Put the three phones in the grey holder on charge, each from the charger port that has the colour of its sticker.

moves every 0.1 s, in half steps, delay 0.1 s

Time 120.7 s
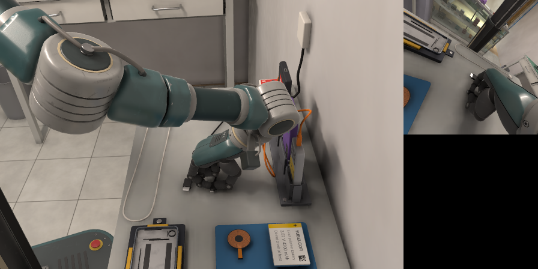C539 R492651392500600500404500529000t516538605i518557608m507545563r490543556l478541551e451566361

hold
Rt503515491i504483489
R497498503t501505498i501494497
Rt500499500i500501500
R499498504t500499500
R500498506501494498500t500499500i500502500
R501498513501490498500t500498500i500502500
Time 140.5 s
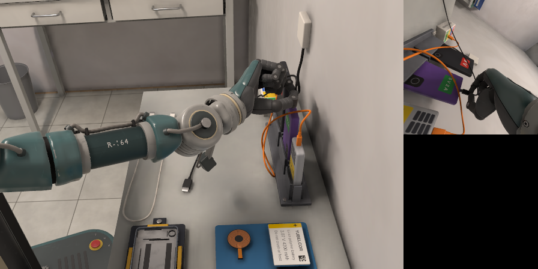C539 R533606405599510506495485599000t515539607i519552609m507545562r490543555l478542551e415582345

R498504501t503510494i502490493m500500501r499500500
Rt504512493i503488492
R499506502t504514492i503487491
Rt504515490i503485489
R498504499t505517489i504484488
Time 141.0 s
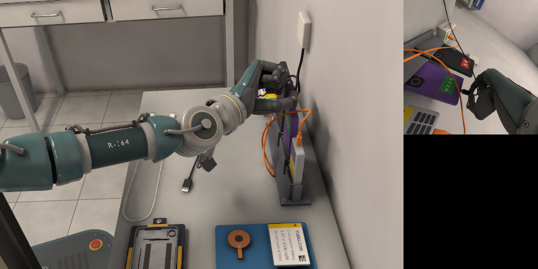C539 R533606405599510506495485599000t515540607i519552609m507545563r489543555l478542551e415582346

Rt505518488i504482486
hold
hold
hold
R498502499499502502500
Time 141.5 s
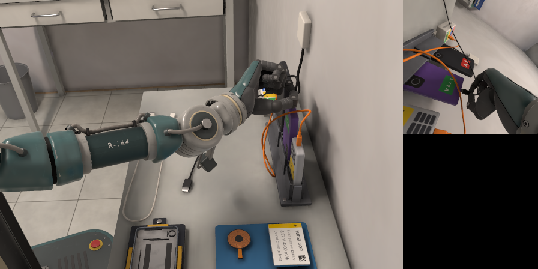C539 R533606405599510506495485599000t515540607i519552609m507545563r489543555l478542551e415582346

R496502499500504506500
R496502499500508508500
R496502499500510508500
R496502499500508508500
R496504499499506504500
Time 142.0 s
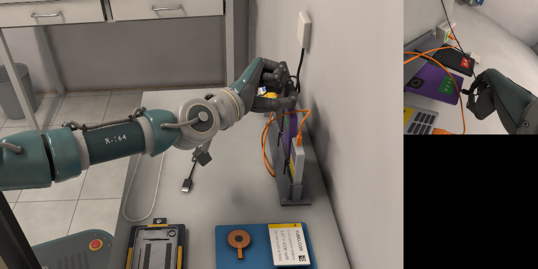C539 R533606405599516500502484599000t515540607i519552609m507545563r489543555l478542551e414582345

hold
R496506499
hold
hold
hold
hold
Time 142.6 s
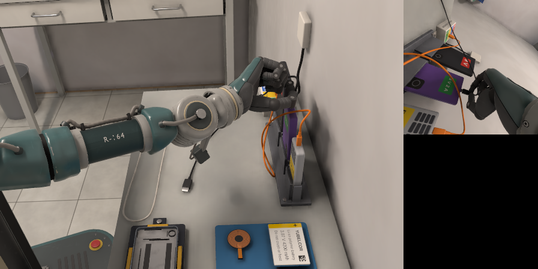C539 R533606405599516499503485599000t515540607i519552609m507545563r489543555l478542551e414582345

R496500499
R496496499500500500500
R495496496507504491500
R493498494511506482500
R492500498508506486500
hold
